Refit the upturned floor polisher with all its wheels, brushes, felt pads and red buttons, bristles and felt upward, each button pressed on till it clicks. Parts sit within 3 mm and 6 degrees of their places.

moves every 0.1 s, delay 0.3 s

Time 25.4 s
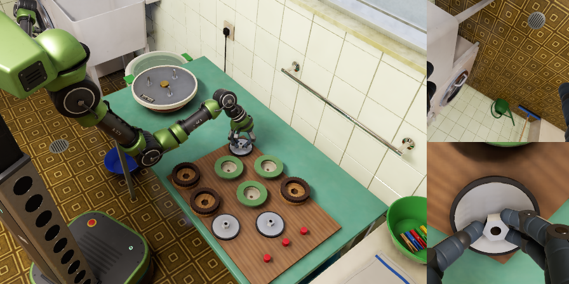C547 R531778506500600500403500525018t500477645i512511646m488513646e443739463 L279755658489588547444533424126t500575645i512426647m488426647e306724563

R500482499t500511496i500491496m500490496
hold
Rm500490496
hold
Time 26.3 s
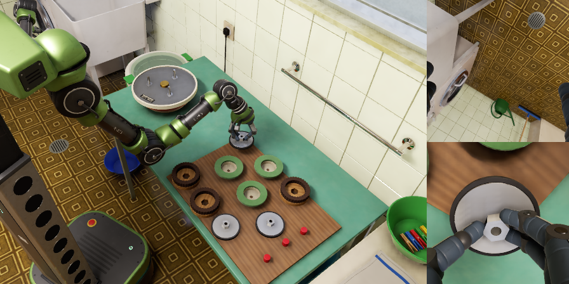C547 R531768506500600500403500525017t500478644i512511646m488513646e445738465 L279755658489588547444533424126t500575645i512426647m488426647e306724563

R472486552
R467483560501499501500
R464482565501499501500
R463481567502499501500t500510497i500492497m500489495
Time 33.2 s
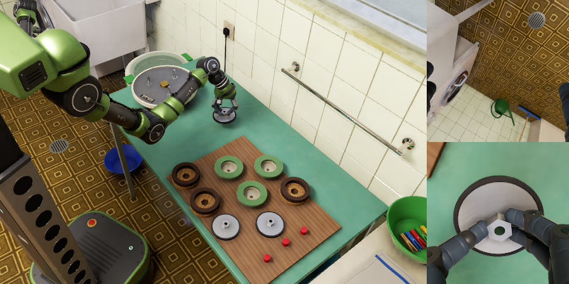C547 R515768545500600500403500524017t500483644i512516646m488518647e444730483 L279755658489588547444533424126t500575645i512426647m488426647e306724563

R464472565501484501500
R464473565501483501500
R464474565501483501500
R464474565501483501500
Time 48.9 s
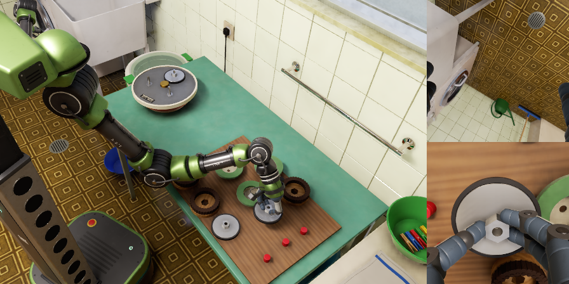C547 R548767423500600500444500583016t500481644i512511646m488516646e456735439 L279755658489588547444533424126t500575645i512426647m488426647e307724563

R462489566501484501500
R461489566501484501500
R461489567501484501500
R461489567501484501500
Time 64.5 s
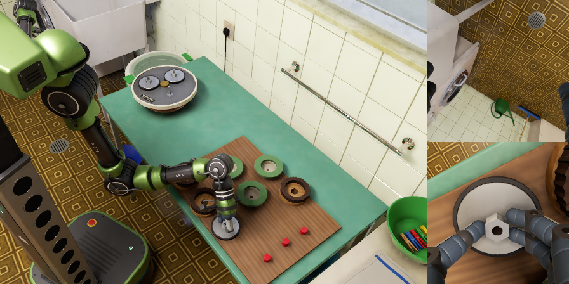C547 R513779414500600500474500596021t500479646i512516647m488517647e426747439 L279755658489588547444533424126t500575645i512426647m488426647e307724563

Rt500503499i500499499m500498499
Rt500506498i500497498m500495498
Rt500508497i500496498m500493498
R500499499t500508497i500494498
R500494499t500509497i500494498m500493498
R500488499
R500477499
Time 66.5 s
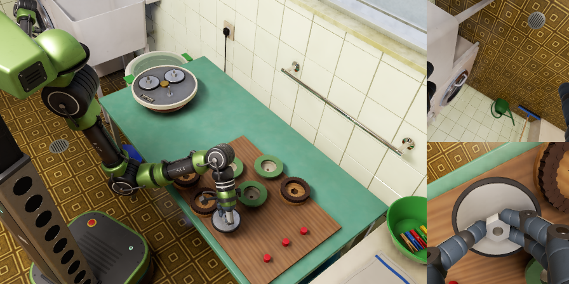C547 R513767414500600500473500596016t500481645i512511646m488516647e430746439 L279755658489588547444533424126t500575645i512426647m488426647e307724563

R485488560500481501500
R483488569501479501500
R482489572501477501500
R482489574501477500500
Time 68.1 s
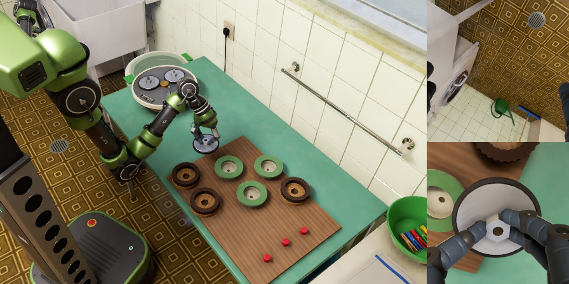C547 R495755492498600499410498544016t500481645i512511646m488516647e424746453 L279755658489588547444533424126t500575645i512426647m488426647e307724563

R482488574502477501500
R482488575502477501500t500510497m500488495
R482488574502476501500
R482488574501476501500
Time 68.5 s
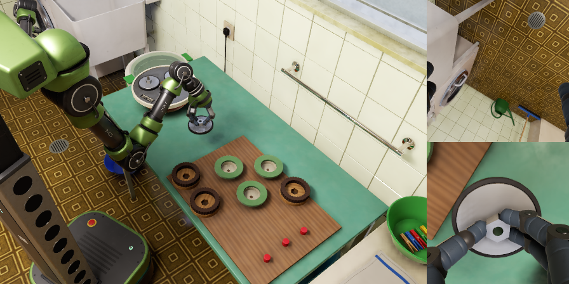C547 R490752515497600499402497520016t500481645i512511646m488516647e428744462 L279755658489588547444533424126t500575645i512426647m488426647e306724563

R482488574501476500500
R482488574501477500500
R483488574502477500500
R483488574502477501500
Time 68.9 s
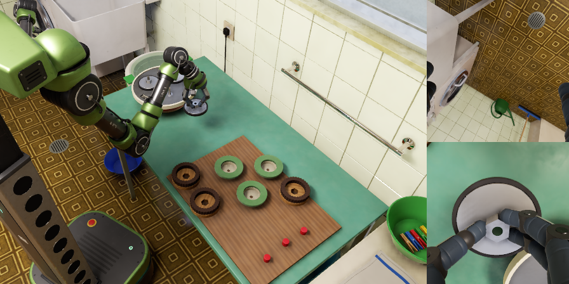C547 R484749538496600499400496495016t500481645i512511646m488516646e430739474 L279755658489588547444533424126t500575645i512426647m488426647e306724563

R483488573502477501500
R484488568501478501500
R485489562501480500500
R488490548501485500500
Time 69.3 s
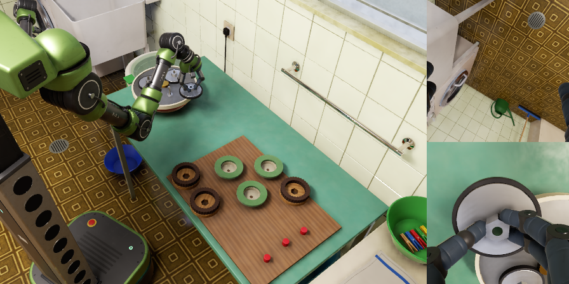C547 R479747561496600498404496471016t500481645i512511646m488516646e432733487 L279755658489588547444533424126t500575645i512426647m488426647e306724563

R492492534501489500500
hold
R499496508
hold
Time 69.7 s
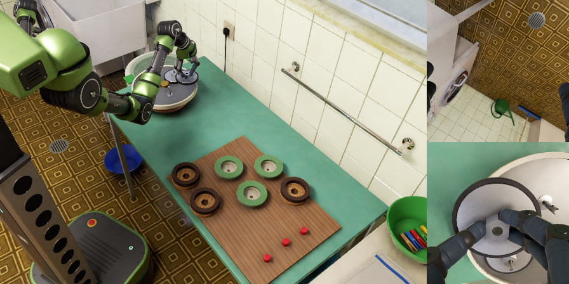C547 R475744580496600498412495453016t500481645i512511646m488516646e432724499 L279755658489588547444533424126t500575645i512426647m488426647e306724563

hold
R500498499501500500500
hold
R499498498
R497498495
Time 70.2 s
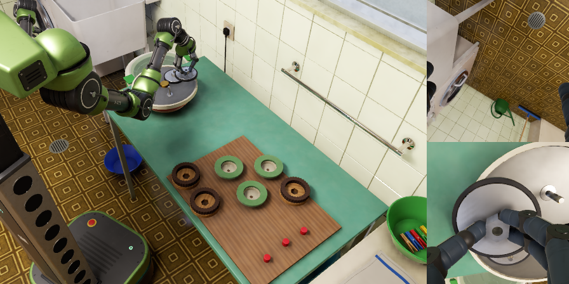C547 R474743584496600498414495449016t500481645i512511646m488516646e433722502 L279755658489588547444533424126t500575645i512426647m488426647e306724563

R492498492
R483498485
R473498479500500499500
R463498473
R457499469500500498500
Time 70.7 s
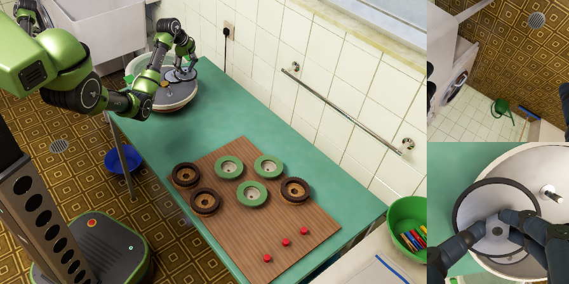C547 R473743583496600499414496449016t500481645i512511646m488516646e432722501 L279755658489588547444533424126t500575645i512426647m488426647e306724563

R460502470
R467507474
R479511483
R489513490
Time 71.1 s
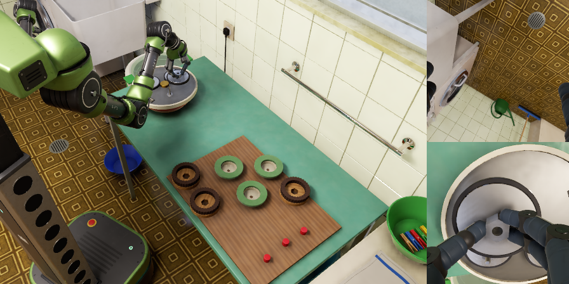C547 R465743578497600499414497449016t500481645i512511646m488516646e427728496 L279755658489588547444533424126t500575645i512426647m488426647e306724563

R496512496
R499511498
R500509499
R500508498
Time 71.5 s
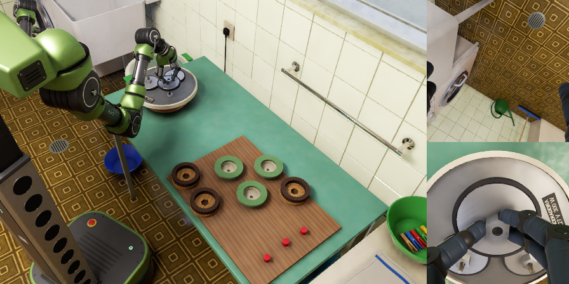C547 R455746571498600499414498449016t500481645i512511646m488516646e422733490 L278755658489588547444533424126t500575645i512426647m488426647e306724563

R500508498
R500508498500500500500
R500506499
hold
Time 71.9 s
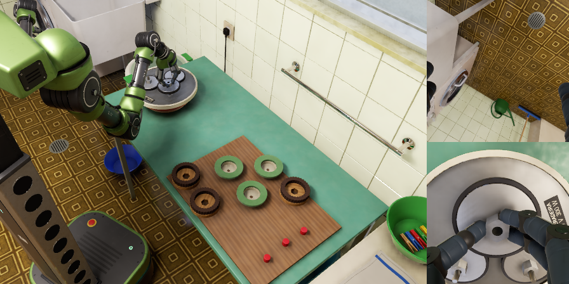C547 R455750571498600498414497449016t500481645i512511646m488516646e421734488 L279755658489588547444533424126t500575645i512426647m488426647e307724563

hold
R500499498
hold
hold
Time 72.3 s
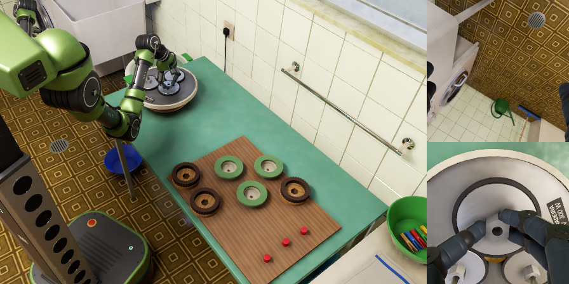C547 R455753571498600498414497449016t500481645i512511646m488516646e421735488 L279755658489588547444533424126t500575645i512426647m488426647e306724563

hold
hold
R501497498
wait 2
R500500498
R500502498
R500507498
R500510498
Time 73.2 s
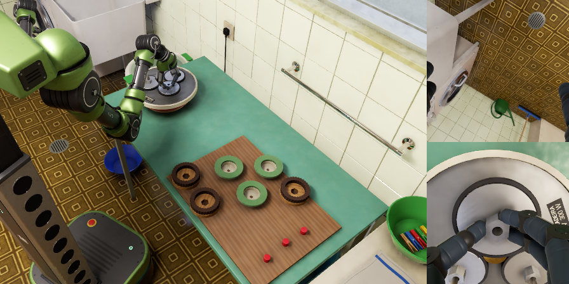C547 R455753570498600498414497449016t500481645i512511646m488516646e421735487 L279755658489588547444533424126t500575645i512426647m488426647e306724563

R500513498
R500514498
R500512498
R500510498t500508497i500496498m500491496
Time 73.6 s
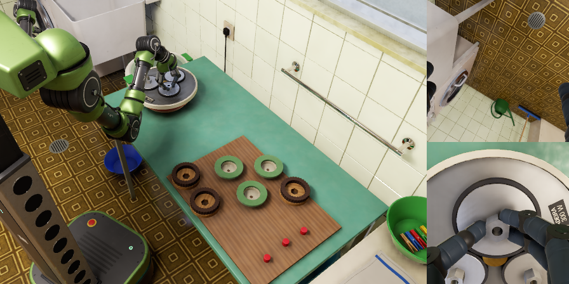C547 R455755570498600498414497449015t500481645i512511646m488516646e421735487 L279755658489588547444533424126t500575645i512426647m488426647e306724563

Rt500503499i500499499m500497499
Rt500499500i500501500m500501500
Rt500498500i500502500m500502500
Rt500497500i500503500m500503500
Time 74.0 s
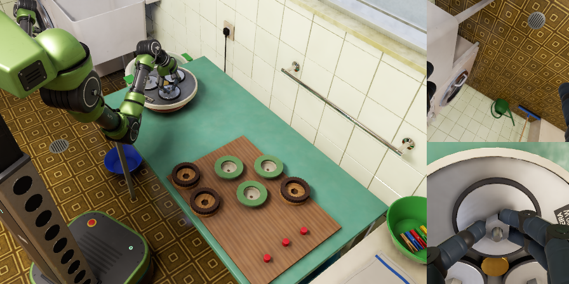C547 R455759570498600498414497449016t500481645i512511646m488516646e421736485 L279755658489588547444533424126t500575645i512426647m488426647e306724563

Rt500496500i500504500m500504500
R501500499t500491500i500514500m500510500
Rt500494500i500514501
hold
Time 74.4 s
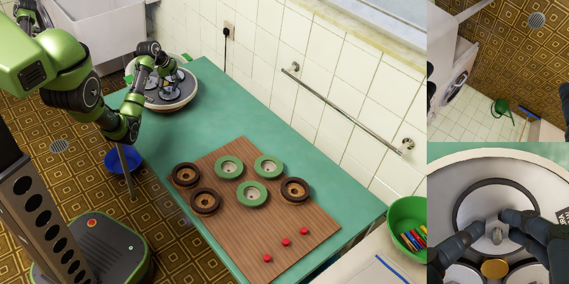C547 R455760570498600498414497449021t500478645i512513646m488518646e420737485 L279755658489588547444533424126t500575645i512426647m488426647e307724563

hold
R500498499
R500493498
R500486498t500496500i500505500m500505500
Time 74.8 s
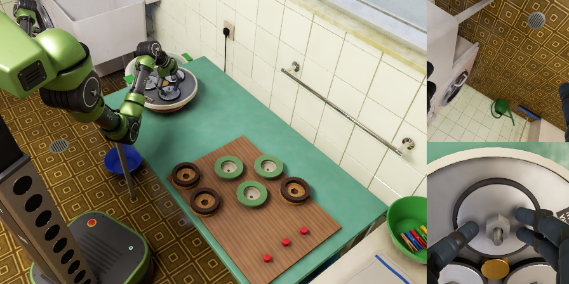C547 R455760570498600498414497449039t500471645i512526647m488527646e421736485 L279755658489588547444533424126t500575645i512426647m488426647e307724563

R501472496t500487500i500513500m500513500
R502462491500501500500t500480500i500521500m500521500
R508465474500506500500t500475500i500526500m500526500
R514476454500511500500t500473500i500526500m500528500
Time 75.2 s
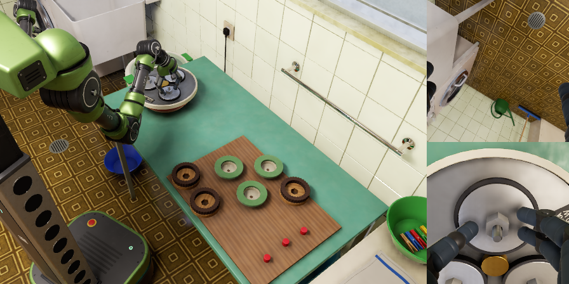C547 R455758570498600498414497449043t500469645i512529647m488529646e421736485 L279755658489588547444533424126t500575645i512426647m488426647e307724563

R519489437500515500500t500480500i500521500
R521498429500516500500t500486499i500514499m500514499
R521504429500518500500
R520507431499519500500t500497500m500503500
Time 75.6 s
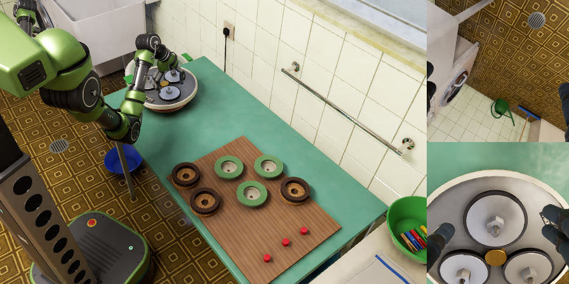C547 R457748563498600499411498455101t500440646i512558647m488559647e422736485 L278755658489588547444533424126t500575645i512426647m488426647e307724563

R520510431499520500500
R521511429499520499500
R522513427499520499500
R523513425499520499500
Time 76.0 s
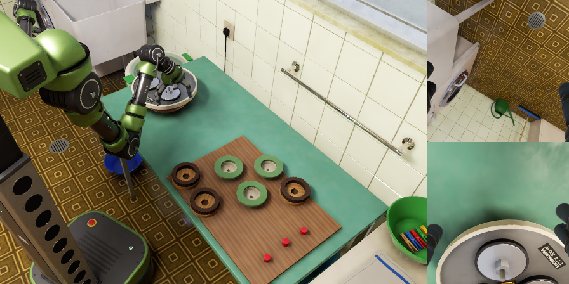C547 R464749541498600499404498472121t500431645i512568647m488568646e421742473 L279755658489588547444533424126t500575645i512426647m488426647e307724563

R523513425500520500500
R522513425500520500500
R522513425500520500500
R522513425499520499500
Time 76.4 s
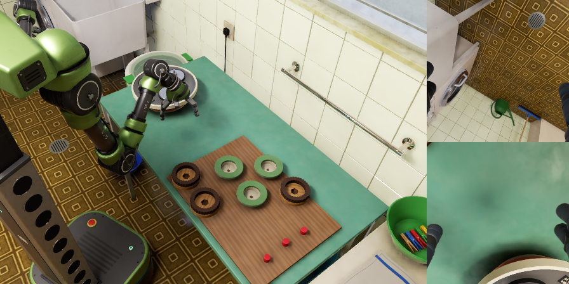C547 R470753520498600500400498493121t500431646i512568647m488568647e419746459 L279755658489588547444533424126t500575645i512426647m488426647e306724563

R522513425499519499500
R522513425499519499500
R522513425499519499500
R522514425500520499500
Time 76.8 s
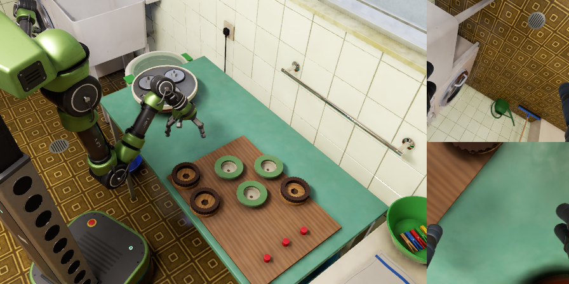C547 R477757497498600500401498514121t500431646i512568647m488568647e414748446 L279755658489588547444533424126t500575645i512426647m488426647e306724563

R522514425499520499500
R522514425499520499500
R522513425499519499500
R522513426499519499500
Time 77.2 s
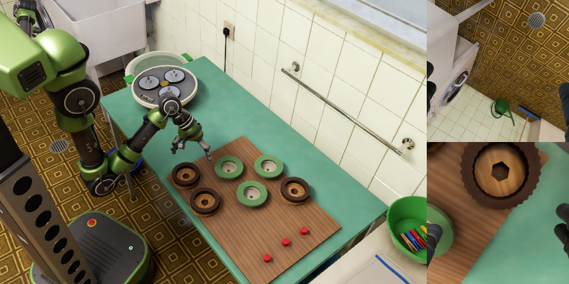C547 R484761475499600501406499534121t500431646i512568647m488568647e407748439 L279755658489588547444533424126t500575645i512426647m488426647e306724563

R522513430499518499500
R520512436500517500500
R516509449500513500500
R511506463499509500500
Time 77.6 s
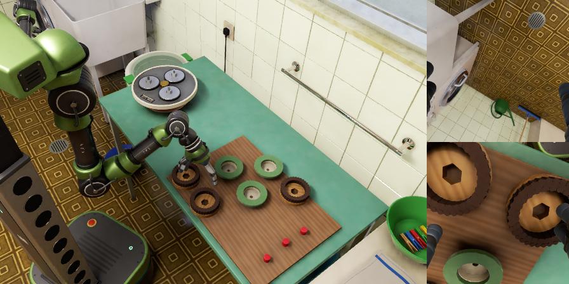C547 R490765452499600501415499553121t500431646i512568647m488568647e402748438 L279755658489588547444533424126t500575645i512426647m488426647e306724563

R506503478499505499500
R503502489
hold
hold
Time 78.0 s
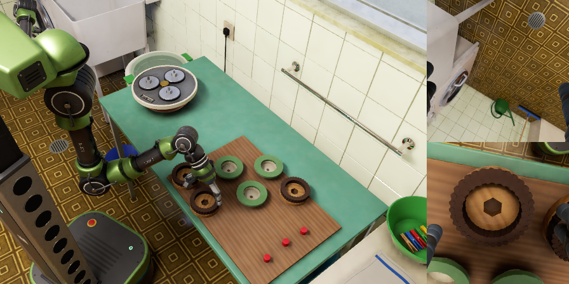C547 R495768438499600501423499564121t500431646i512568647m488568647e404748440 L279755658489588547444533424126t500575645i512426647m488426647e307724563

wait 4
R500501500
hold
hold
hold
R500506499
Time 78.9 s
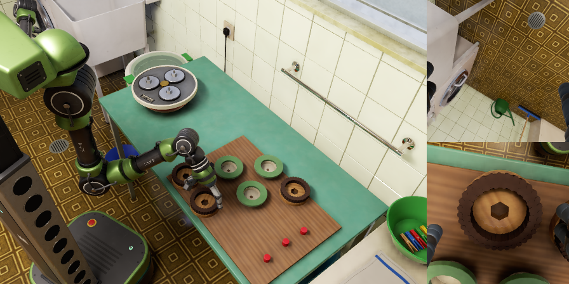C547 R495769436500600500424500565121t500431646i512568647m488568647e404748440 L279755658489588547444533424126t500575645i512426647m488426647e307724563

R500513500t500501500i500499500
R500524500t500505501i500496501m500496501
R500531500t500503500i500497500m500497500
R500531500t500504500i500495500m500496500
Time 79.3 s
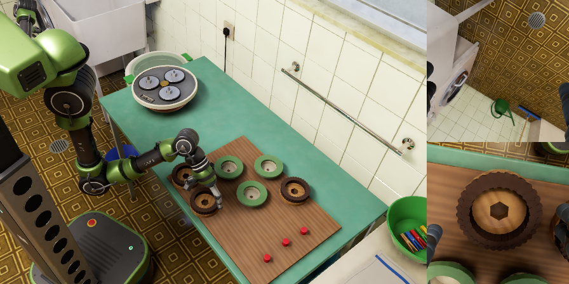C547 R495769436500600500424500565121t500431646i512568647m488568647e403748440 L279755658489588547444533424126t500575645i512426647m488426647e307724563

R500525499t500503499m500497499
R500516499t500504500i500496500m500496500
Rt500504500i500496500m500496500
Rt500505500i500496500m500495500
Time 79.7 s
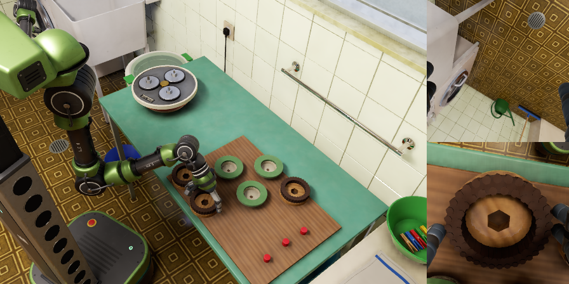C547 R495778437500600500424500565112t500435646i512563647m488564647e400748440 L279755658489588547444533424126t500575645i512426647m488426647e307724563

Ri500495500
Rt500504501i500497501m500497501
Rt500513502i500490502m500490502
Rt500522502i500483502m500483502
Rt500524501i500481501m500481502
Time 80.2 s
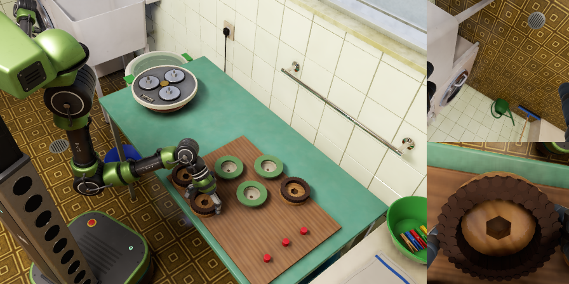C547 R495781436500600500424500565103t500440646i512559647m488561647e399748440 L279755658489588547444533424126t500575645i512426647m488426647e307724563

Rt500524500i500480500m500480501
R500500499i500480501
R500496499
R500489499
R500478499
R501470499500500500500
R500469499
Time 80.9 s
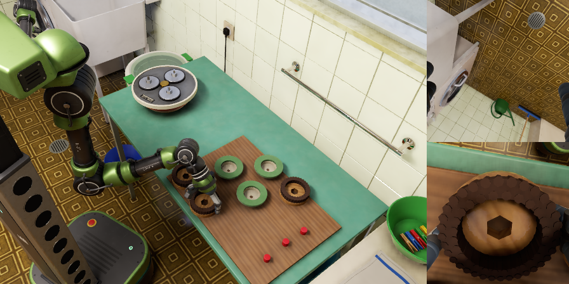C547 R495781436500600500424500565101t500442646i512559647m488560647e399748440 L279755658489588547444533424126t500575645i512426647m488426647e307724563

R500475499
R500484499
R500491499
hold
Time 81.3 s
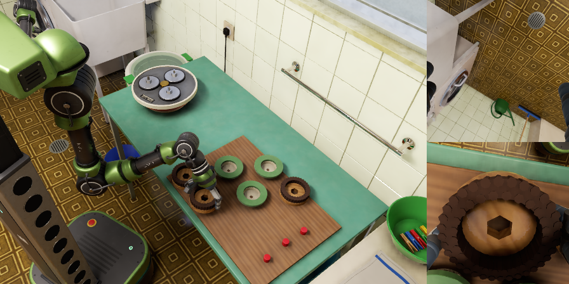C547 R495772436500600500424500565101t500442645i512559647m488560647e402748440 L279755658489588547444533424126t500575645i512426647m488426647e307724563

hold
hold
R499496503
R497492509500498500500
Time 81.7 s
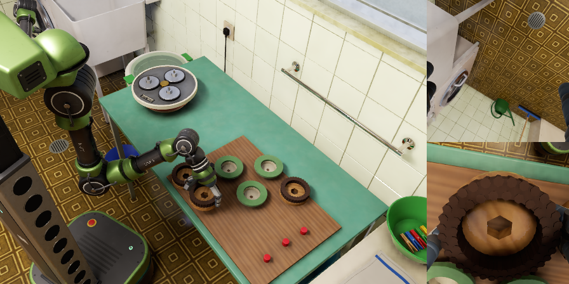C547 R495769437500600500424500565101t500442645i512559647m488560647e403748440 L279755658489588547444533424126t500575645i512426647m488426647e307724563

R494489520500495500500
R490488532500491500500
R485487547500487500500
R482487559500484500500
R479486566501482500500
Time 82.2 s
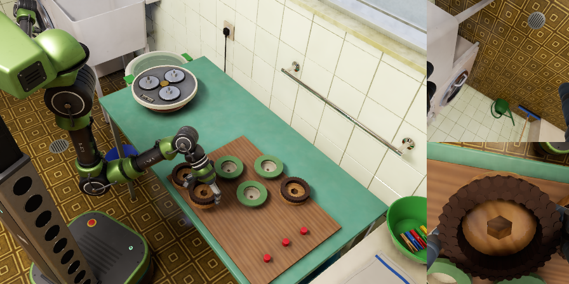C547 R495768439500600500423500564101t500442645i512559647m488560647e403748440 L279755658489588547444533424126t500575645i512426647m488426647e307724563

R478486570501481501500
R478486571501481501500
R478486572501481501500
R478486572501481500500
